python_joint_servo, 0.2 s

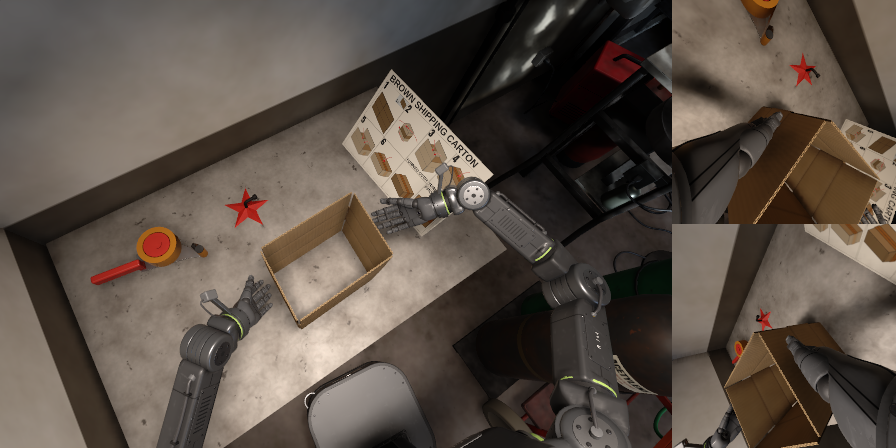R joints 56 51 -53 85 120 -62 88, 568 -148 1071, -8 99 6, 42 9 -90, 23, tips 46 87 62, 22 118 84, 4 129 86, -15 122 82, -33 103 72. L joints 38 50 -37 107 85 -60 125, 538 128 1036, 19 -98 -11, -33 -16 93, 23, tips 47 -87 63, 23 -120 81, 4 -125 91, -15 -122 82, -33 -103 71. Torso joints 764. Base. Camera 380 130 1821, 28 -22 -94, -42 -91 8
right.servo_j([0.980, 0.890, -0.929, 1.480, 2.089, -1.077, 1.539])
right.gripper.move(0.023)
right.move_thumb(0.046, 0.087, 0.062)
right.move_index(0.022, 0.118, 0.084)
right.move_middle(0.004, 0.129, 0.086)
right.move_ring(-0.015, 0.122, 0.082)
right.move_little(-0.033, 0.103, 0.072)
left.servo_j([0.669, 0.881, -0.641, 1.868, 1.476, -1.055, 2.175])
left.gripper.move(0.023)
left.move_thumb(0.047, -0.087, 0.063)
left.move_index(0.023, -0.120, 0.081)
left.move_middle(0.004, -0.125, 0.091)
left.move_ring(-0.015, -0.122, 0.082)
left.move_little(-0.033, -0.103, 0.071)
torso.move(0.764)
base.move(0.000, 0.000, 0.000)

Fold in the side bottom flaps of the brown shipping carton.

right.servo_j([1.194, 0.799, -1.050, 1.377, 1.983, -1.226, 1.685])
right.move_index(0.022, 0.120, 0.081)
right.move_middle(0.004, 0.129, 0.085)
right.move_ring(-0.015, 0.122, 0.081)
left.servo_j([0.809, 0.845, -0.648, 1.847, 1.484, -1.179, 2.269])
left.move_thumb(0.047, -0.088, 0.063)
left.move_index(0.023, -0.120, 0.082)
left.move_middle(0.004, -0.129, 0.086)
base.move(0.000, 0.000, -0.001)
